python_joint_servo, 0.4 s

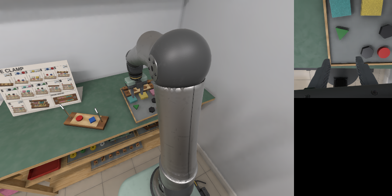R joints -2 11 -6 109 1 60 -10, 480 -22 926, 0 0 -100, 10 -100 0, 46. Torso joints 381. Base. Camera 7 118 1394, 64 -28 -72, -39 -92 0
arm.servo_j([-0.038, 0.194, -0.100, 1.901, 0.023, 1.051, -0.169])
arm.gripper.move(0.046)
torso.move(0.381)
base.move(0.000, 0.000, 0.000)

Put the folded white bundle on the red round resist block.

arm.servo_j([0.114, 0.226, -0.181, 1.898, 0.042, 1.026, -0.362])
